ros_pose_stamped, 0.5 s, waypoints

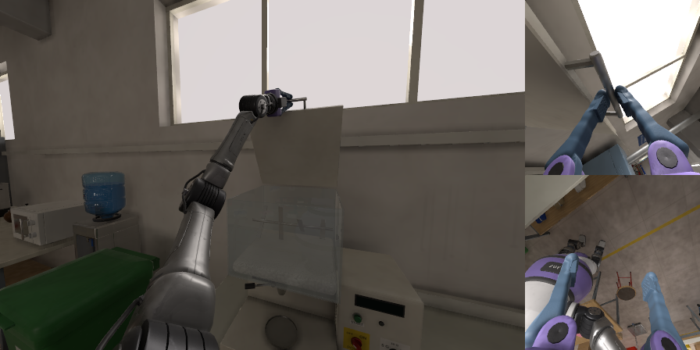R 409 -260 1383, 0 0 -100, 0 -100 0, 100. L 472 686 1707, 87 39 32, -24 -24 94, 11. Camera 79 83 1471, 42 90 -8, 91 -42 0
right_pose: {position: {x: 0.4094, y: -0.2599, z: 1.3831}, orientation: {x: -1.000, y: 0.000, z: 0.001, w: 0.001}}
right_gripper: {position: 0.1000}
left_pose: {position: {x: 0.4716, y: 0.6862, z: 1.7073}, orientation: {x: 0.347, y: 0.470, z: 0.706, w: 0.400}}
left_gripper: {position: 0.0111}

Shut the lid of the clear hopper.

right_pose: {position: {x: 0.4095, y: -0.2600, z: 1.3830}, orientation: {x: -1.000, y: 0.000, z: 0.000, w: 0.001}}
left_pose: {position: {x: 0.4054, y: 0.6197, z: 1.6233}, orientation: {x: 0.396, y: 0.547, z: 0.613, w: 0.410}}
left_gripper: {position: 0.0000}
